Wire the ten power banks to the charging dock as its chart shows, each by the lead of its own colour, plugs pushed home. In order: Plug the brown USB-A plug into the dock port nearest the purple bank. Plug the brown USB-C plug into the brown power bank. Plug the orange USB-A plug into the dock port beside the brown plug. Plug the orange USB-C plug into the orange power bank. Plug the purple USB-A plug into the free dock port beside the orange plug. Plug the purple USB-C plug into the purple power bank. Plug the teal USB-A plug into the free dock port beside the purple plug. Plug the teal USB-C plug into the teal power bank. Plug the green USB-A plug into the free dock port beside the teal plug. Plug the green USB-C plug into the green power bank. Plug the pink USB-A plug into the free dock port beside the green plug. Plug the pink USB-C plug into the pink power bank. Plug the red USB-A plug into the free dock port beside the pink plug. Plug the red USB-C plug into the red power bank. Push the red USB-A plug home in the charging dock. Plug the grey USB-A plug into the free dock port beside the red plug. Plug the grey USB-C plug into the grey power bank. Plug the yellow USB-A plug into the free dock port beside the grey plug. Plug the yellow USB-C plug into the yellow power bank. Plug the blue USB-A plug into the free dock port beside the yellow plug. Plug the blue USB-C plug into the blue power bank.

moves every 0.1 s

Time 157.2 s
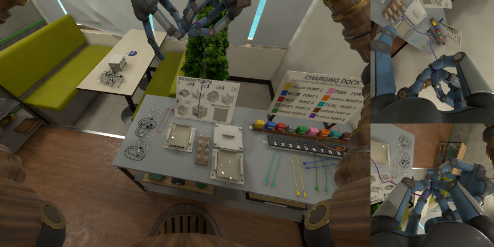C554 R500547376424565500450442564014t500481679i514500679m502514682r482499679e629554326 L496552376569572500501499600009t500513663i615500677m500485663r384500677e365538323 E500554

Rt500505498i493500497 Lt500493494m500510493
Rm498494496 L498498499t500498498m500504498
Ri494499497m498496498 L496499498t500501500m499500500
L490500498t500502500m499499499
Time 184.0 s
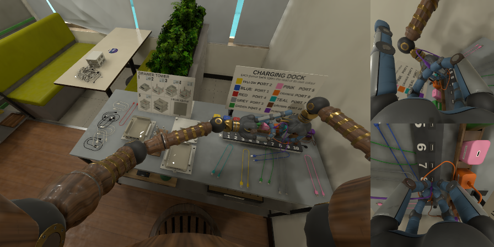C554 R652697365499600498584502555009t500483679i513500679m501511680r484499680e658605264 L607650348599500490490500401000t500507661i628500672m500491662r384500677e440647316 E500554

Lt500490491m500516487
hold
R499499499
hold
hold
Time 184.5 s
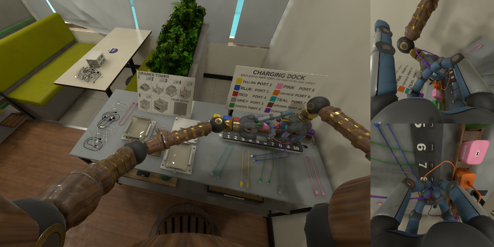C554 R652697365499600498584502555009t500482679i513500679m501511679r484499680e658604264 L607650348599500490490500401000t500507661i628500672m500491662r384500677e440647316 E500554

hold
R500503500502496499500
R501507501504492498500
R501510500
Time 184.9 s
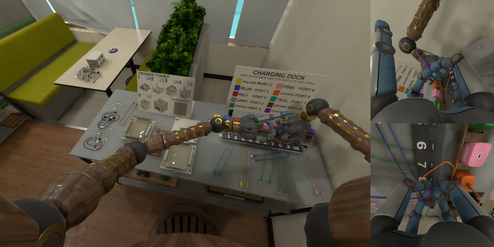C554 R652699366501600501580499560009t500482679i513500679m501511679r484499680e658605263 L607650348599500490490500401000t500507661i628500672m500491662r384500677e440647316 E500554

R500511499e497505503
R499508499e498502504
R499503499
R499500499
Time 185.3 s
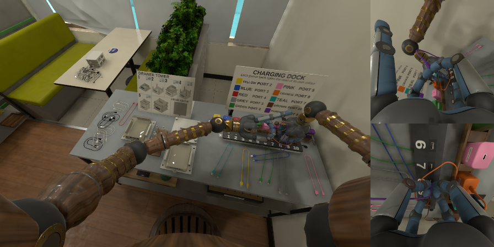C554 R653702366501600501580498561009t500482679i513500679m501511679r484499680e657606263 L607650348599500490490500401000t500507661i628500672m500491662r384500677e440647316 E500554

hold
R498499496
R498499493
R498499492
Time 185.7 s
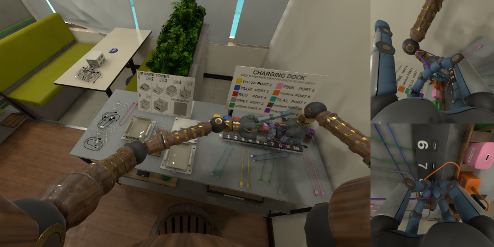C554 R652702364501600502580498561009t500482679i513500679m501511679r484499680e657607262 L607650348599500490490500401000t500507661i628500672m500491662r384500677e440647316 E500554

R498498493
R499498495
R499499498
R498499502 Lt500490492
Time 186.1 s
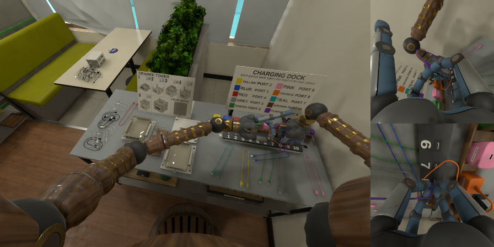C554 R652702363501600502580498560009t500482679i513500679m501511679r484499680e657607260 L607650348599500490490500401000t500507661i628500672m500491662r384500677e440647316 E500554

R498499505499499501500
R501499506496499507500
R503500506493500512500
R502501503494500509500
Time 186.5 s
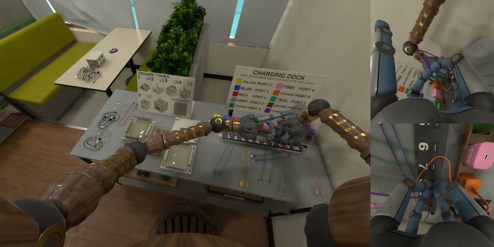C554 R653703366489599495579512561009t500483679i513500679m501511679r484499680e656607267 L607650348600500490490500400000t500507661i628500672m500491662r384500677e440647316 E500554

R500501500
R500501499i488500493m499487493r513501493
R501501499t500508496i486500493m499486492r515501492
R502501500501500498500t500509495i485500492m499484491r516501491
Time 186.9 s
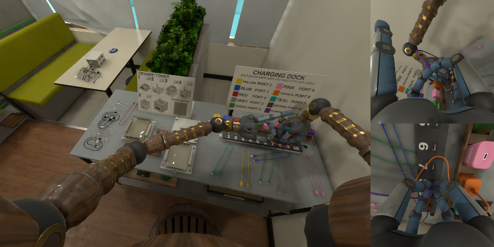C554 R653703366488599493578513561008t500483679i513500679m501510679r484499679e655607269 L607650348599500490490500401000t500507661i628500672m500491662r384500677e440647316 E500554

R501501500502500497500t500510495i484500491m499484490r517501491
R500502498504500495500 Lm500517486
R498501496505500494500e503500488
R496502494505501494500e503500488
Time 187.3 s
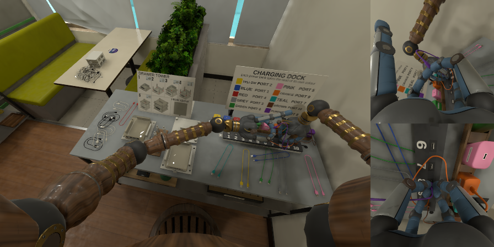C554 R653703366495600499579505561007t500483678i513501679m501510679r485499679e656607266 L607650348599500490490500401000t500507661i628500672m500491662r384500677e440647316 E500554

R495503494505501494500
R495504495504500495500
R496504496503500497500
R497504497502500498500
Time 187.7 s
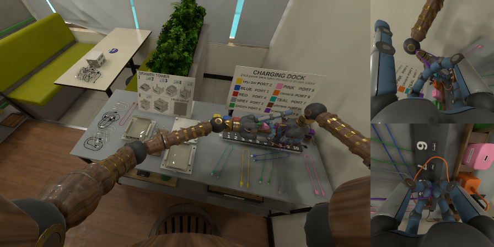C554 R653703365501600504579497561007t500483678i513501679m501510679r485499679e658607261 L607650349599500490490500401000t500507661i628500672m500491662r384500677e440647316 E500554

hold
hold
hold
R498502499498497500500
R498500500497493501500
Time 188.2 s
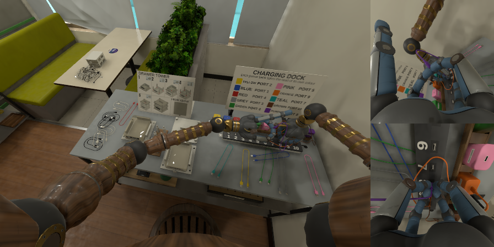C554 R652703365501600504579496561007t500484678i513501679m501510679r485499679e658607261 L607650349599500490490500401000t500507661i628500672m500491662r384500677e440647316 E500554

R499501500498491500500
R499501499500491500500
R498501498500491500500
R498500498500492500500t500506497i488499494m499488494r512501494
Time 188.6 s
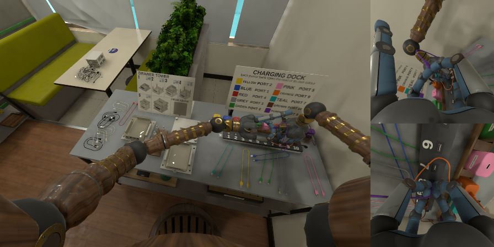C554 R652703365500600502569499572007t500483678i513501679m501510679r485499679e657606263 L607650348599500490490500401000t500507661i628500672m500491662r384500677e440647316 E500554

R498501498t500507496i487499493m499487493r514501493
R499502499t500509495i485499491m499485491r515502491
R499502499t500510494i483499490m499484490r517502490
R498502499
